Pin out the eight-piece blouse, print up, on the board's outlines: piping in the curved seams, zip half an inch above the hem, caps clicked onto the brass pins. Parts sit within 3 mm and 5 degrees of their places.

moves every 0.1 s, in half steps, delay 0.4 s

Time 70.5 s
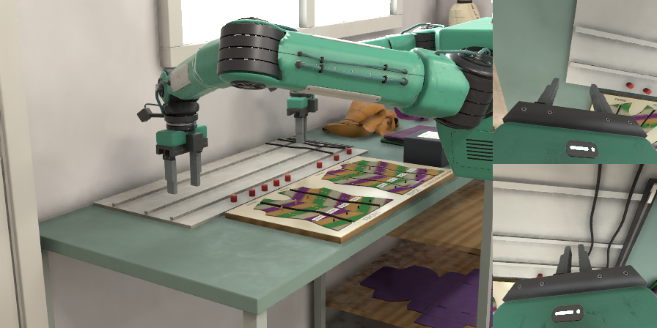C515 R538622776500600499538501592014e630557783 L467615635500600500560500580062e504534552

Re494496499
hold
hold
L502498499
R502500499
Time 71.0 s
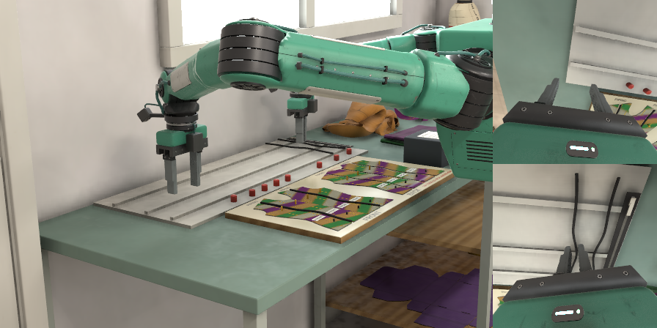C515 R538624783500600500538500592014e631557784 L467615635500600500560500580062e504535552

hold
R502500496
R502500496
hold
hold
R492508503
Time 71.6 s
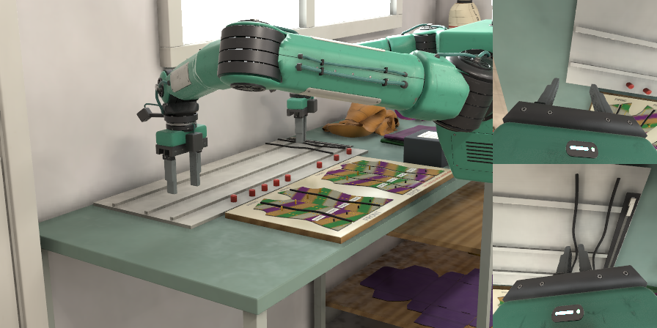C515 R538624783500600500538500592014e631557784 L467615635500600500560500580062e504535552

R488516507500498500500
R491518505
R497514502
R500510500
R502508499
hold
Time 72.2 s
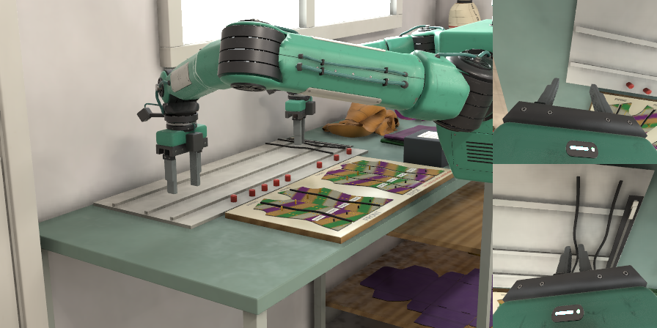C515 R536626783500600500538500592014e629558783 L467614635500600500560500580062e504535552

hold
R503498500500500500486
hold
hold
R502498499
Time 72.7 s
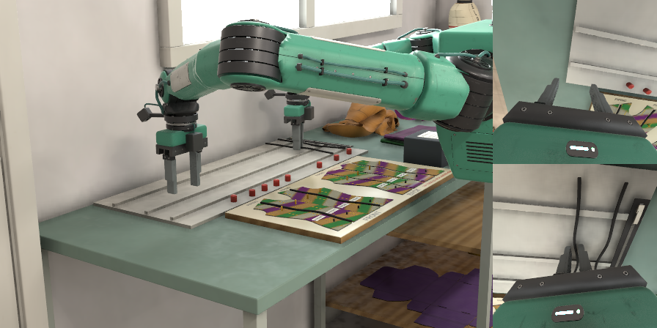C515 R536629784500600500538500593014e628560783 L467615635500600500560500580062e504535552

R502496499
R502488496
R505478494
R509470483
R514468466
R524474446
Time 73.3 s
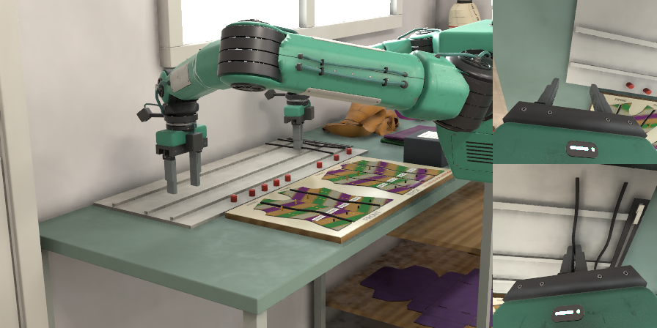C515 R536629784500600500538500593004e628559783 L467615635500600500560500580062e504535552

R532482430
R536488416
R540494408e510492503
R542498407e510492503
R541498405
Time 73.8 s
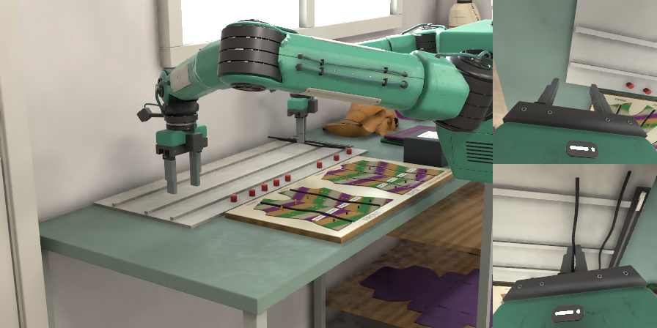C515 R539622776500600500538500593004e631557784 L467615635500600500560500580062e504535552

R541498405
R541498405
R541498405
R539498407
R541498405e473496491
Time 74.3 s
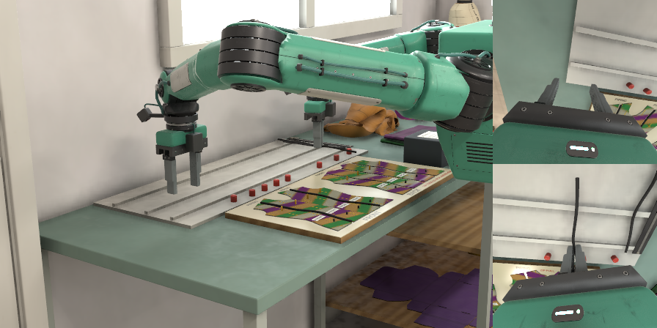C515 R549621753500600500538500593004e635555785 L467615635500600500560500580062e504535552

R542498407
R542498407
R540500408
R537504413
R532508424
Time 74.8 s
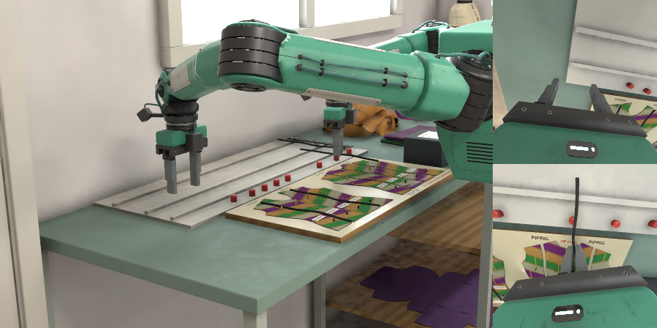C515 R561621725500600500538500593004e630554783 L467615635500600500560500580062e504535552

R529510440e461506482
R523510454e469502486 Le500502503
R515508471
R508506484500502500500
R502500493
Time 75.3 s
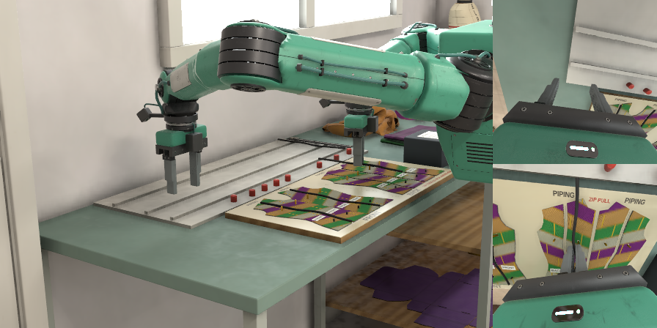C515 R569622704500600500538500593004e621556780 L467615635500600500560500580062e504535552

hold
hold
R503498500
hold
hold
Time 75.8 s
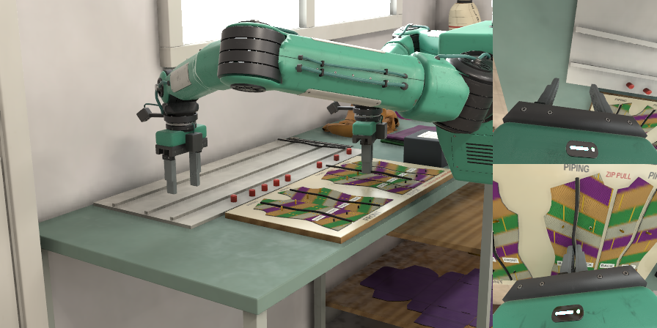C515 R572624697500600500539500592004e615556777 L467614635500600500560500580062e504535552

hold
R502498503
hold
R503498500
hold
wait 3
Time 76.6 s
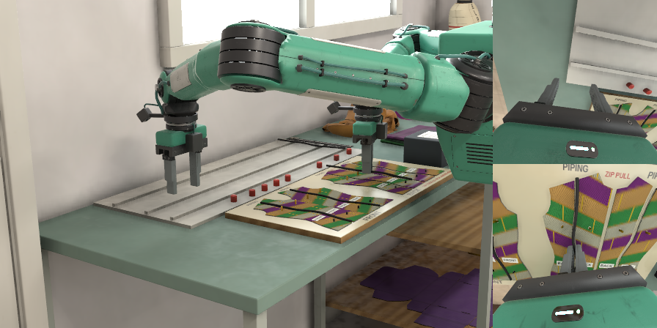C515 R572624697500600500539500592004e616556777 L467615635500600500560500580062e504535552

hold
R503504500
R503510500
R503514500
R503514500
R503514500
R503514500
hold
R502502499
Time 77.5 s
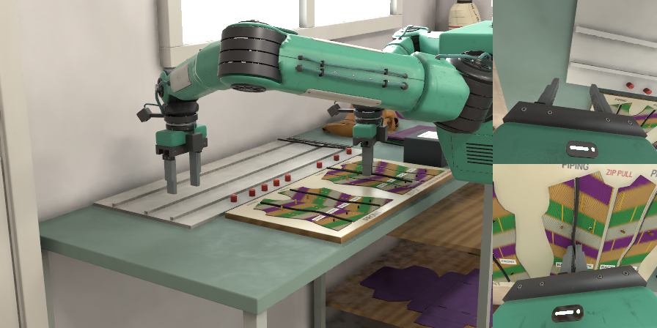C515 R573626697500600500539500592004e616558777 L467615635500600500560500580062e504535552

hold
hold
R503500500500500500510
hold
hold
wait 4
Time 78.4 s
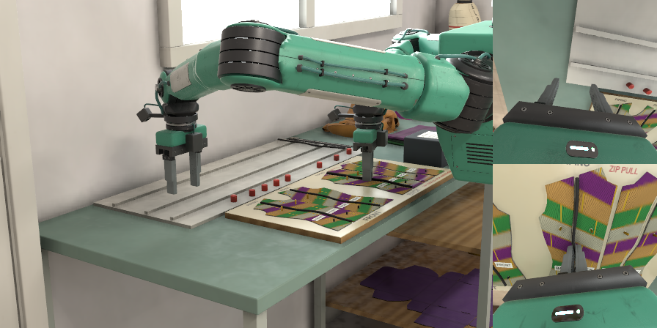C515 R573629697500600500539500592004e616559777 L467615635500600500560500580062e504535552

R502500499
R500494500 L508500507500500500462
R501484502 L517502519
R499476511500502500500 L531506537
R494470528500504500500 L545510551
R488470550498508501500 L556512566e488494553
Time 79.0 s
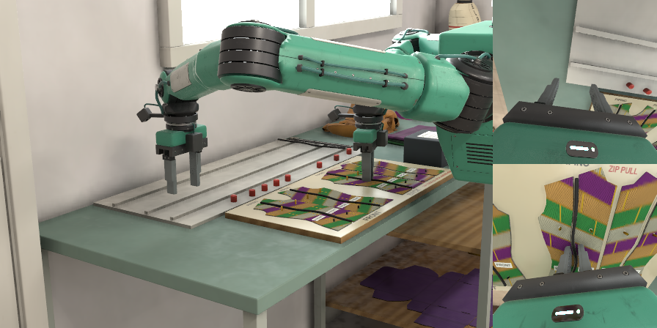C515 R573629697500600500539500592014e616559777 L467615635500600500560500580062e504535552

R483476569500510500500 L563514578e487492565
R479484587500512500500 L566516578e488494570
R475492598500514500500 L562520573
R474496604500516500500 L552522561
R474500604500516500500 L540520545503498500500
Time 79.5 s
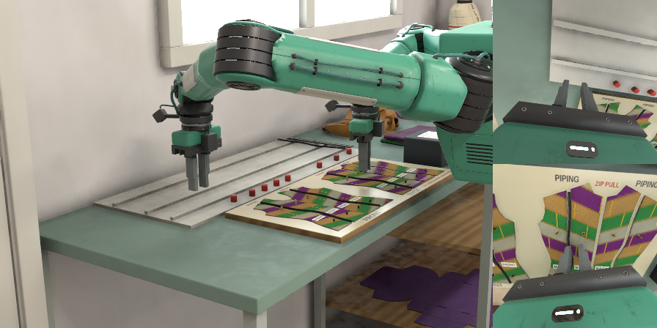C515 R571623703500600500542500591014e621556780 L476617645500600500560500580024e502535560

R473500602501516502500 L526516530
R473498602503516500500e532496508 L516512518500500500500
R473498602503516500500e525494506 L509506508
R473498602501516502500e518498504
R474500601500516500500
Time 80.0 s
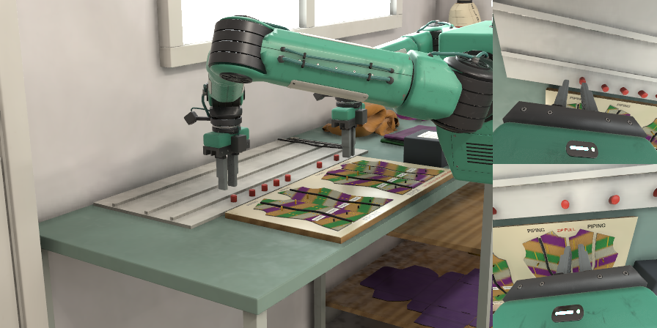C515 R563621731500600499554501584014e639555786 L491623664500600500560500580024e499535577

R473498602500516500500
R473500602503516500500
R473498602503516500500
R473498596501514502500
R475500588501514502500
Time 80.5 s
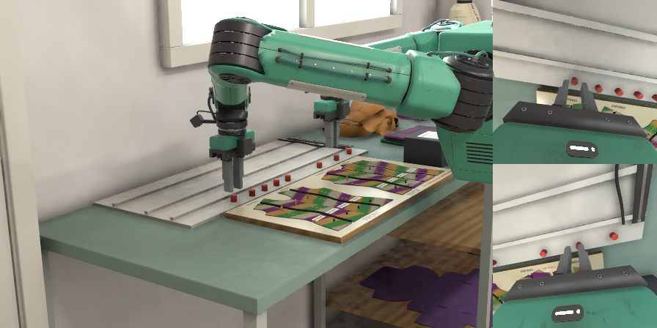C515 R556621757500600499565500576014e643555787 L493625665500600500560500580024e499536578

R479504574503512500500
R486508557503510500500
R491510537500506500500
R494506522
R496502511501502502500
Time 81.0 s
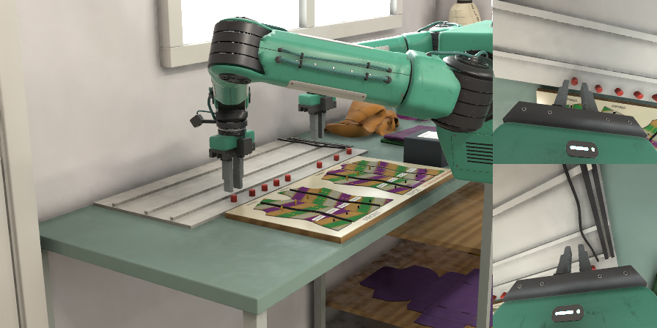C515 R549621783500600499575500566014e642556787 L493625665500600500560500580024e499536578

hold
hold
hold
hold
hold
